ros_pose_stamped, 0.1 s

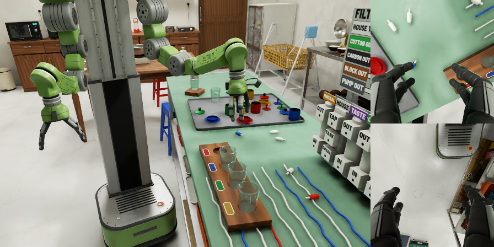R 358 -287 101, 0 0 -100, 0 100 0, 126, tips 18 -74 147, 18 74 147, -18 74 147, -18 -74 147. L 539 394 140, 10 7 -99, 69 -73 1, 76, tips 19 46 147, 18 -46 146, -18 -46 146, -18 46 146. Base. Camera 1391 -197 579, -84 34 -42, 39 92 -4
right_pose: {position: {x: 0.3578, y: -0.2869, z: 0.1014}, orientation: {x: 0.000, y: -1.000, z: 0.000, w: 0.001}}
right_gripper: {position: 0.1261}
right_thumb: {thumb_x: 0.0184, thumb_y: -0.0738, thumb_z: 0.1467}
right_index: {index_x: 0.0184, index_y: 0.0736, index_z: 0.1467}
right_middle: {middle_x: -0.0184, middle_y: 0.0736, middle_z: 0.1467}
right_ring: {ring_x: -0.0184, ring_y: -0.0736, ring_z: 0.1467}
left_pose: {position: {x: 0.5391, y: 0.3937, z: 0.1400}, orientation: {x: -0.927, y: -0.369, z: -0.059, w: 0.016}}
left_gripper: {position: 0.0760}
left_thumb: {thumb_x: 0.0186, thumb_y: 0.0460, thumb_z: 0.1466}
left_index: {index_x: 0.0184, index_y: -0.0460, index_z: 0.1463}
left_middle: {middle_x: -0.0184, middle_y: -0.0456, middle_z: 0.1464}
left_ring: {ring_x: -0.0184, ring_y: 0.0463, ring_z: 0.1463}
base: {forward: 0.0000, left: 0.0000, turn_left: 0.000}

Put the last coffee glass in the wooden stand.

right_pose: {position: {x: 0.3578, y: -0.2870, z: 0.1015}, orientation: {x: 0.000, y: -1.000, z: 0.000, w: 0.000}}
left_pose: {position: {x: 0.4906, y: 0.4267, z: 0.1381}, orientation: {x: -0.908, y: -0.417, z: -0.045, w: 0.019}}
left_gripper: {position: 0.0764}
left_thumb: {thumb_x: 0.0185, thumb_y: 0.0464, thumb_z: 0.1466}
left_index: {index_x: 0.0184, index_y: -0.0471, index_z: 0.1461}
left_middle: {middle_x: -0.0184, middle_y: -0.0462, middle_z: 0.1462}
left_ring: {ring_x: -0.0184, ring_y: 0.0467, ring_z: 0.1463}
